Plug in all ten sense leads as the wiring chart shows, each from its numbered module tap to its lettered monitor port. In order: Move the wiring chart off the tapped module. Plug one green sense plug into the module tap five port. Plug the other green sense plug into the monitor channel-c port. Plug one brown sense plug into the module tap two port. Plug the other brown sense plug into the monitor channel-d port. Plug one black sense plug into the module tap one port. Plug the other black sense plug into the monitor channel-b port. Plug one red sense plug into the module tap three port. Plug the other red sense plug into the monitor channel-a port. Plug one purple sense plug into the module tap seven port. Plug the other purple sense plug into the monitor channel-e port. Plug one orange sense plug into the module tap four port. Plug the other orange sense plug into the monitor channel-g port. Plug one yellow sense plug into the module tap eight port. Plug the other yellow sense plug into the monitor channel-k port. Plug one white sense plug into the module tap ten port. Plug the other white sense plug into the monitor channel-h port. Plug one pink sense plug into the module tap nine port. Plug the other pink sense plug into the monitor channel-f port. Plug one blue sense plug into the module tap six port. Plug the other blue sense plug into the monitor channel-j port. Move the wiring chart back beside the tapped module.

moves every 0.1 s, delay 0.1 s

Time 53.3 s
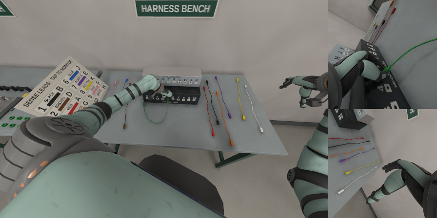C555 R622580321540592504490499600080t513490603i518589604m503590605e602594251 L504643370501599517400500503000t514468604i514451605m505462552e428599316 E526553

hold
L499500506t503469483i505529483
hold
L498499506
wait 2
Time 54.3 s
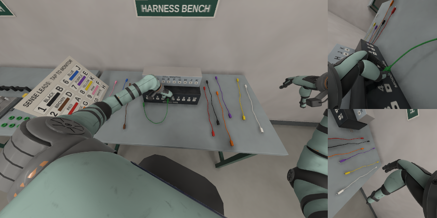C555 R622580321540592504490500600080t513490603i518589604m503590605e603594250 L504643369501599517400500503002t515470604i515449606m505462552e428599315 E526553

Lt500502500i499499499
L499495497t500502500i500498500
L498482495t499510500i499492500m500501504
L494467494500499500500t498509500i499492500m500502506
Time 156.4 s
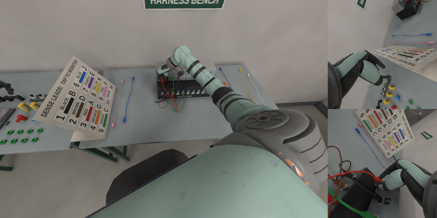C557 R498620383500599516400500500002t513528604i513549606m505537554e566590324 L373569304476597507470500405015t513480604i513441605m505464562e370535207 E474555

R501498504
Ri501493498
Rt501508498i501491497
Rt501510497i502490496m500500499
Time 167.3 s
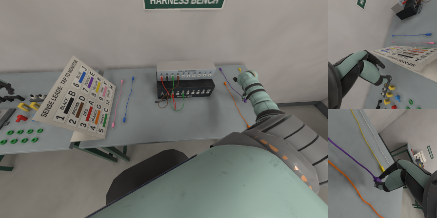C557 R640642365504598483599499517002t513527605i513547606m505537553e607590294 L373569304476597507470500405015t513480604i513441605m505464562e369535207 E474555

R500461499497477500500t502515495i503484494
R499455499496474499500
R499452499497472498500
R499452499497471498500
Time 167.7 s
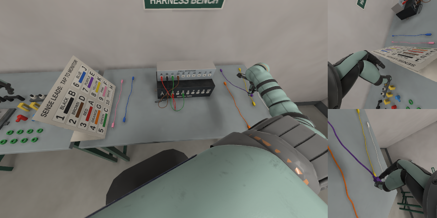C557 R640625365512597481586500551002t513528604i515547606m505538553e616582286 L372569304476597507470500405015t513480604i513441605m505464562e369535207 E474555

R499452499497471498500
R499451498497471498500
R500451498497472497500
R500451498498472497500
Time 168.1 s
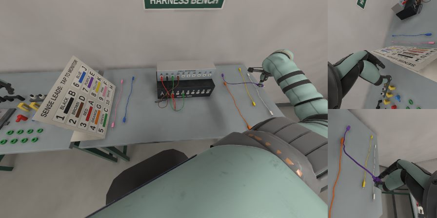C557 R640604365524596484555500583002t513528604i516547606m505538553e623571279 L372569304476597507470500405015t513480604i513441605m505464562e369535207 E474555

R498452498499471497500
R494454497499471496500
R489456496499472496500
R481460496499472496500
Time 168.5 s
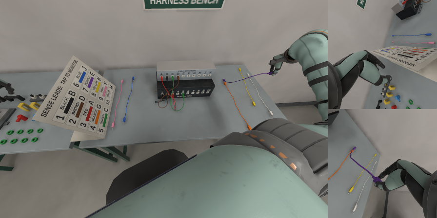C557 R637581365535594497509499600002t513528604i516547606m505538553e625565275 L372569304476597507470500405015t513480604i513441605m505464562e369535207 E474555

R473463495500472496500
R470465494500472497500
R469467494500472497500
R473469495501475497500t504514495
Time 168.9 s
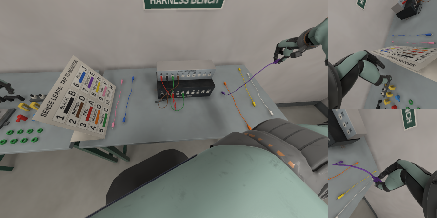C557 R626568364538592512470500596002t513528604i516547606m505538553e626562275 L372569304476597507470500405015t513480604i513441605m505464562e369535207 E474555

R479472496501478498500
R488477497501483499500
R497483498500489499500
R500490499500494500500
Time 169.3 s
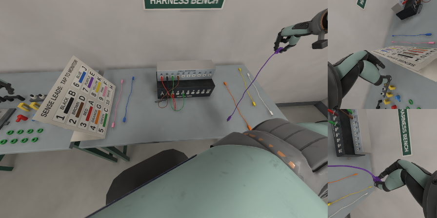C557 R619556363536590525442500581002t515528604i516547606m505538553e626559277 L372569304476597507470500405015t513480604i513441605m505464562e369535207 E474555

R500495499
hold
hold
hold
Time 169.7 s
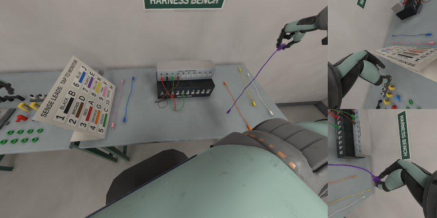C557 R619555363535590526440500580002t515528604i516547606m505538553e626558277 L372569304476597507470500405015t513480604i513441605m505464562e369535207 E474555

R503503511499497500500
R504510524499493501500
R496520528498489503500
R485531525497485503500
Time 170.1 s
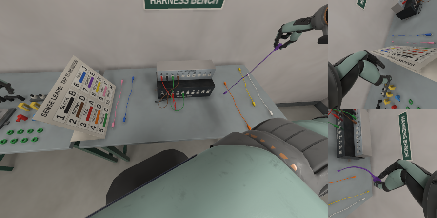C557 R619559370531591527434500576002t515528604i516547606m505538553e624558283 L372569304476597508470500405015t513480604i513441605m505464562e369535208 E474555

R470537511497484503500
R457540495497484503500
R452540487497485503500e496528495
R451540486497485503500e494529497
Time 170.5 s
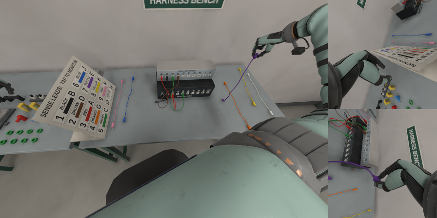C557 R604576373521594528419501558002t515528604i516547606m505538553e622566284 L372569304476597507470500405015t513480604i513441605m505464562e369535207 E474555

R451541487496484503500
R451542487496484503500
R451542487496485503500
R452542488495485503500
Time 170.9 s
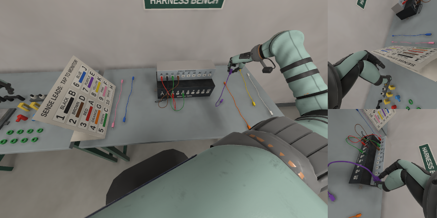C557 R580598367511596526407501536002t515528604i516547606m505538553e619577285 L372569304476597507470500405015t513480604i513441605m505464562e369535207 E474555

R453543488495484502500e484526509
R455545489496484502500
R461548493496485502500
R469551498496485501500
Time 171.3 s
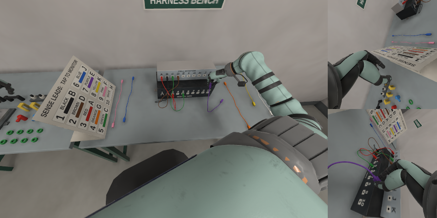C557 R561619363503598521401500513002t515528604i516547606m505538553e611588289 L372569304476597507470500405015t513480604i513441605m505464562e369535207 E474555

R478547502496487500500
R486539504497490500500e477521511
R491529505499494501500
R495520506500497500500
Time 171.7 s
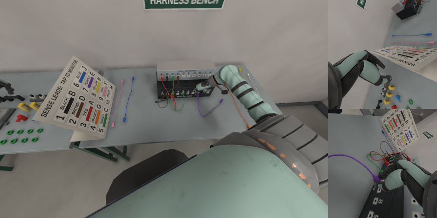C557 R554636365500599516400500498002t515528604i516547606m505538553e601597294 L373569304476597507470500405015t513480604i513441605m505464562e369535207 E474555

R498513508
R499509508500500500500
R500505505
R500502502
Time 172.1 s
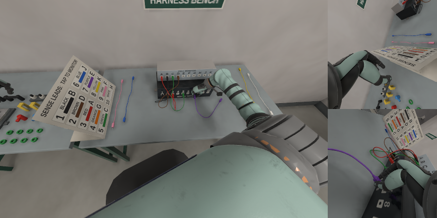C557 R553642369499599516400500496002t515528604i516547606m505538553e597599297 L373569304476597507470500405015t513480604i513441605m505464562e369535207 E474555

hold
hold
hold
R501498502502498500500
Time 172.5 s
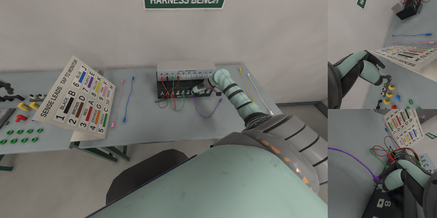C557 R553642369499599516400500496002t515528604i516547606m505538553e597599297 L373569304476597507470500405015t513480604i513441605m505464562e369535207 E474555

R501499505503496500500
R501499505502497500500
R500498504
R500498504
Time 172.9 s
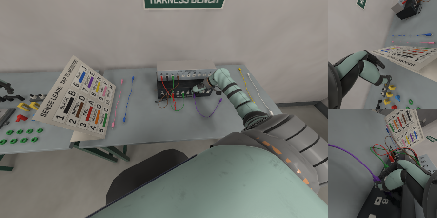C557 R553642371498598519400500492002t515528604i516547606m505538553e596599298 L373569304476597507470500405015t513480604i513441605m505464562e369535207 E474555

R500498505
hold
R501499501
hold
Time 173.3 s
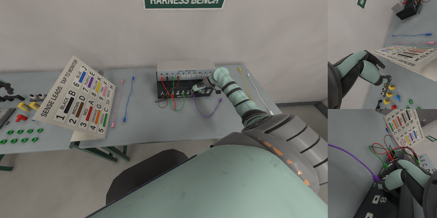C557 R553642373499598519400500492002t516528604i516547607m505538553e595598300 L373569304476597508470500405015t513480604i513441605m505464562e370535207 E474555

hold
R501499502t501517494i501480491
R501499504t502526488i504470483m500500501
R502499505t503531485i505466479
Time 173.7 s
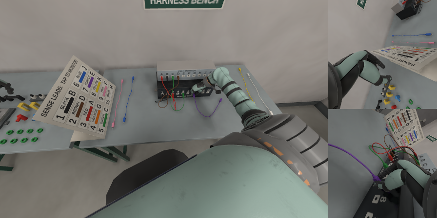C557 R553642374499598519400500492001t516528604i515547606m505538553e595598301 L372569304476597508470500405015t513480604i513441605m505464562e369535208 E474555

R502499506t503531484
R502499507
R503500507m500500499
R503500507
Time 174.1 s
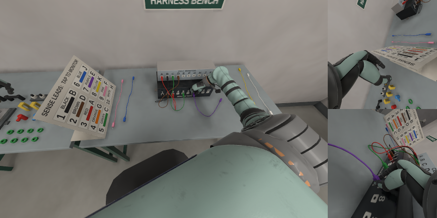C557 R553642375498598518400500492000t518530604i514547606m505538553e594598303 L373569304476597508470500405015t513480604i513441605m505464562e370535208 E474555

R504500507
R504500507t499529485
R503499507
R502500506
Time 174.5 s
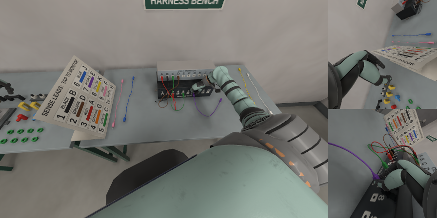C557 R553642376498598518400500492000t519530604i514547606m505538553e594598304 L373569304476597508470500405015t513480604i513441605m505464562e370535209 E474555

hold
R502500506
hold
hold
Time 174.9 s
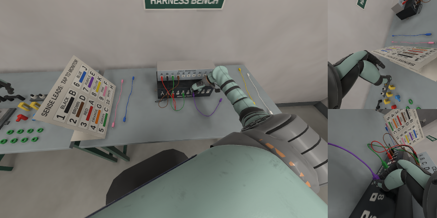C557 R553643376498598518400500492000t519530604i514547606m505538553e593598303 L373569304476597508470500405015t513480604i513441605m505464562e370535208 E474555

R503499504
hold
hold
R502498501t499523490i505473486
R501498498500500500500t499508498i501490497
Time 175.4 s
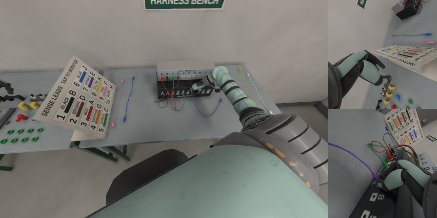C557 R553642376499598519400500492000t519530604i514547606m505538553e594598303 L373569304476597508470500405015t513480604i513441605m505464562e370535208 E474555

Rt501500500i500501500
R501498499t501499500
Rt500499500i500502500
R501495498t500498499i500501499
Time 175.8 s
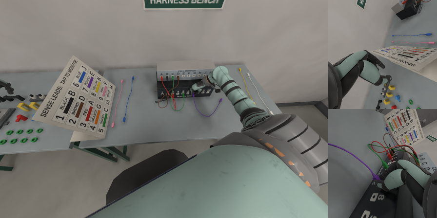C557 R552642375498598518400500492003t519528604i513550607m505538553e594598302 L373569304476597507470500405015t513480604i513441605m505464562e369535207 E474555

R501482496500501500500t499495500i500506499m500500501
R502467494500502500500t497490500i500511498m500500502
R507453494500508500500t495492501i499509499m500499506
R515446495500515500500t495496501i499505500m500498507
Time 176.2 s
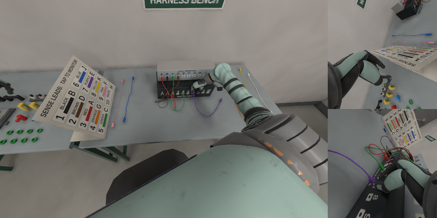C557 R553632373499598519400500495013t517522604i513557605m505538554e601592300 L373569304476597507470500405015t513480604i513441605m505464562e369535207 E474555

R535461495500518501500t497500500i499500500m500499506e525483483
R554482495500520501500i500499500m500500504
R564495496500521500500t499501500m500500502
R566502496500521500500m500500502
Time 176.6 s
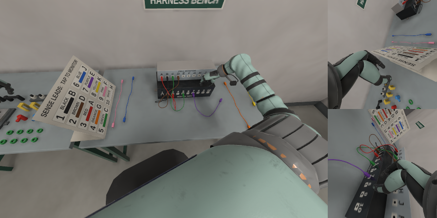C557 R571619372504598519403500524015t513520604i513559605m505536561e612586290 L373569304476597507470500405015t513480604i513441605m505464562e369535207 E474555

R561515496501521500500
R555530496500522499500
R546541496500521499500e493521482
R535546497501518499500e487525487
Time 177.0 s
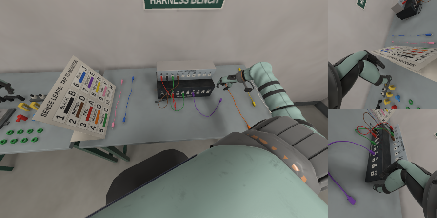C557 R597628371510598516415499553015t513520605i513559605m505536562e612591281 L372569304476597507470500405015t513480604i513441605m505464562e369535207 E474555

R520540497500511499500
R507528498
R501516499500502499500
R501506499
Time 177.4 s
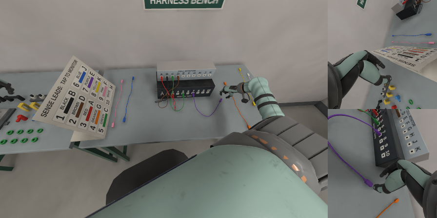C557 R604644370512598515423500564015t513520605i513559605m505536562e608597280 L372569304476597507470500405015t513480604i513441605m505464562e369535207 E474555

R501501498501500499500
R500499498
hold
hold
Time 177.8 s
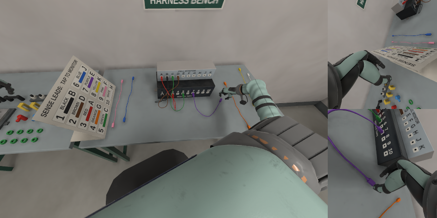C557 R604645370513598516424500564015t513520605i513559605m505536562e608598279 L372569304476597507470500405015t513480604i513441605m505464562e369535207 E474555

R500504499500496500500
R500509499500493500500
R500511499500493500500
R500511499501494499500
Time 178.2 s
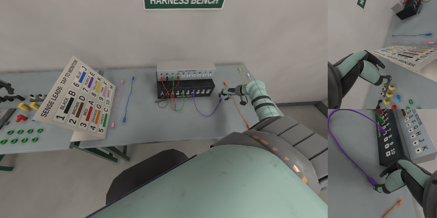C557 R604648370512598516419500559015t513520605i513559605m505536562e606598281 L372569304476597507470500405015t513480604i513441605m505464562e369535207 E474555

R500510498501496499500
R500509498
R500505499
R500501499
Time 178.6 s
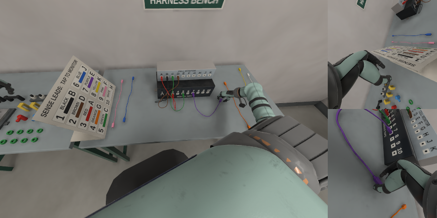C557 R604654370512598518417500555015t513520605i513559605m505536562e605600282 L372569304476597507470500405015t513480604i513441605m505464562e369535207 E474555

hold
hold
hold
R499498500t500506500i500496500
R499497501499500501500
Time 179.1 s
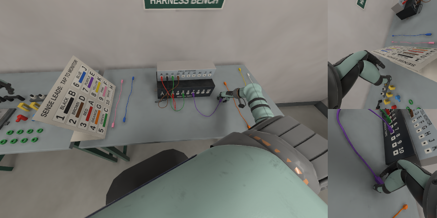C557 R604654370511598517417500555012t513522605i513558605m505536562e605600282 L372569304476597507470500405015t513480604i513441605m505464562e369535207 E474555

Ri500496500
Rt500505500i500495500
Rt500505500
Rt500505500i500495500
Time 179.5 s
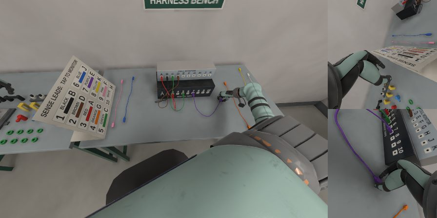C557 R604653371511598517417500555003t513528605i513553605m505536562e605600283 L372569304476597507470500405015t513480604i513441605m505464562e369535207 E474555

Rt500505500i501495500
R500497499t500503500i500498500
R500490499t500505498i500496498m500500499
R500482499t501509496i501492497m500500497
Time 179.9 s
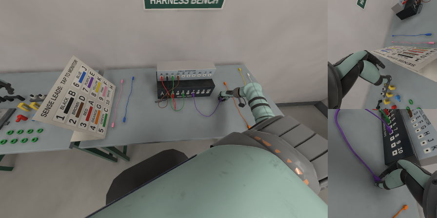C557 R604652371511598517417500555001t513530605i513551606m505536562e605599283 L372569304476597507470500405015t513480604i513441605m505464562e369535207 E474555

R500479499
R500480499t501509497m500500497
R500488499i501492498m500500497
hold
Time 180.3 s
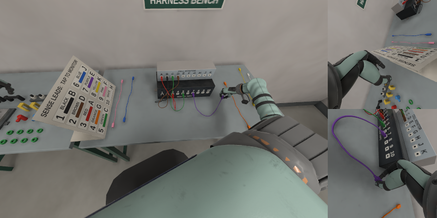C557 R604645371511598517417500555000t513531604i513551605m506536559e608596282 L372569304476597507470500405015t513480604i513441605m505464562e369535207 E474555

R500498499m500500497
hold
R499496499t501510497i502490497m500500497
R493484500500497500500t501513496i502487495
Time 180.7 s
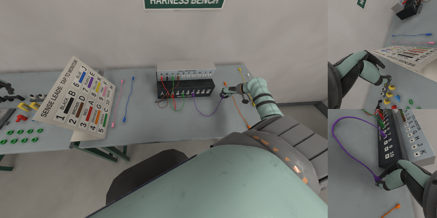C557 R604644371511598516417500555000t513531604i513551605m506537556e608596282 L372569304476597507470500405015t513480604i513441605m505464562e369535207 E474555

R487469501500494500500i502486495m500500498
R480456502500491500500m500501498
R474447503501488500500t501514495
R468445504500487500500
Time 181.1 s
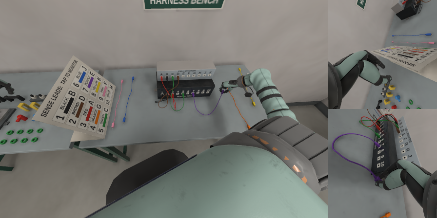C557 R595627372509598519410500544000t513531605i513550605m506537553e613589284 L372569304476597507470500405015t513480604i513441605m505464562e369535207 E474555

R461449505499486501500e503478522
R452461506500485501500
R444473508500485501500
R440485509500486501500
